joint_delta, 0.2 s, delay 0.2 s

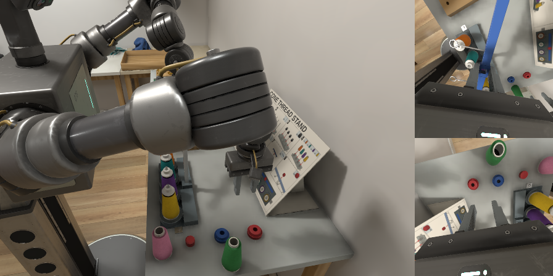R joints 118 29 -124 107 -65 18 -102, 519 -240 182, 0 0 -100, -100 6 0, 36. L joints 122 5 -101 116 -69 25 70, 404 28 257, 0 0 -100, 74 -68 0, 21. Torso joints 697. Base. Camera 291 -661 675, 22 79 -57, 96 -27 1

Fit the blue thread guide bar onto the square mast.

R500500500499500500500500 L508472540488480521707479
